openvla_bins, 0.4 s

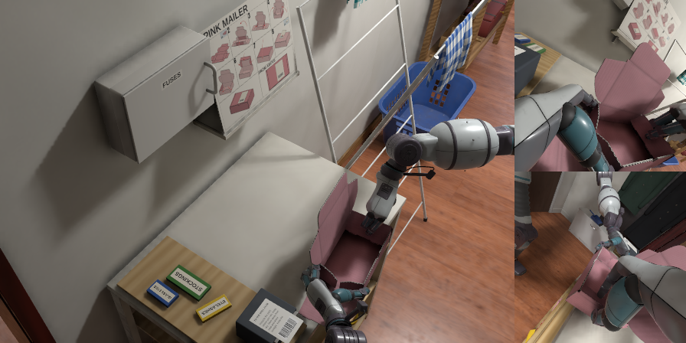R 338 162 1580, -14 65 75, -50 60 -62, 15, tips 21 30 153, 24 76 155, 9 54 85. L 223 294 1482, 49 -26 83, 85 38 -38, 119, tips 22 25 146, 30 -130 153, 6 -126 155. Base. Camera 2094, 0 -69 -73

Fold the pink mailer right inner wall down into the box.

130 119 120 108 117 134 0 128 128 128 128 128 128 128 128 129 128 128 128 128 128 128 255 128 131 127 128 122 126 128 127 128 128 128 128
